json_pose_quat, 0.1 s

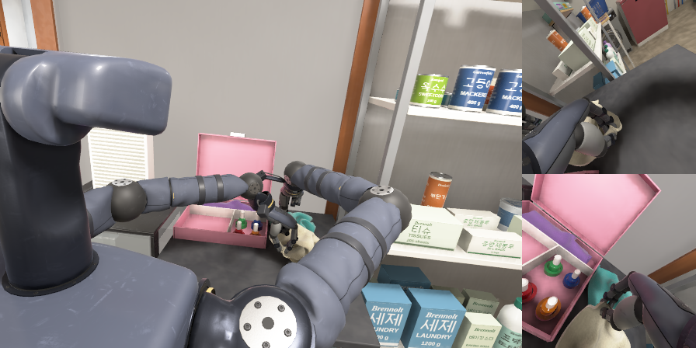R 706 -269 97, 5 0 -100, 100 0 5, 1, tips 17 38 124, 24 53 126, 7 54 125, -11 43 56, -22 41 51. L 558 -268 62, 1 -3 -100, -26 97 -3, 2, tips 15 -40 123, 23 -57 125, 6 -56 124, -10 -43 56, -22 -42 51. Base. Camera -184 -211 545, 94 3 -33, 7 -99 9
{"right": {"position": [0.706, -0.269, 0.097], "rotation": [0.018, 0.707, 0.707, 0.016], "gripper": 0.001, "thumb": [0.017, 0.038, 0.124], "index": [0.024, 0.053, 0.126], "middle": [0.007, 0.054, 0.125], "ring": [-0.011, 0.043, 0.056], "little": [-0.022, 0.041, 0.051]}, "left": {"position": [0.558, -0.268, 0.062], "rotation": [0.003, -0.130, 0.991, -0.016], "gripper": 0.002, "thumb": [0.015, -0.040, 0.123], "index": [0.023, -0.057, 0.125], "middle": [0.006, -0.056, 0.124], "ring": [-0.010, -0.043, 0.056], "little": [-0.022, -0.042, 0.051]}, "base": [0.000, 0.000, 0.000]}

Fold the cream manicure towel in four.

{"right": {"gripper": 0.000, "thumb": [0.018, 0.062, 0.114], "index": [0.020, 0.039, 0.120], "middle": [0.006, 0.043, 0.119], "little": [-0.022, 0.042, 0.051]}, "left": {"position": [0.558, -0.269, 0.072], "gripper": 0.000, "thumb": [0.018, -0.058, 0.116], "index": [0.022, -0.047, 0.121], "middle": [0.006, -0.048, 0.120], "ring": [-0.010, -0.042, 0.056], "little": [-0.022, -0.041, 0.052]}}
